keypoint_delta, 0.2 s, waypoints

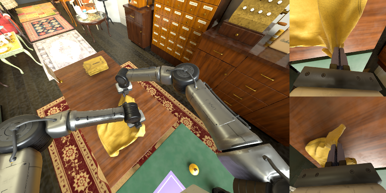R -145 579 384, -14 99 -3, 89 14 43, 4. L -40 576 176, 12 99 5, 89 -13 43, 2. Base. Head -24 58. Camera 725, 0 85 53, 100 0 0

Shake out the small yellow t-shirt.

R518525510502501506510500510 L525525516488501496496499500 B500500500
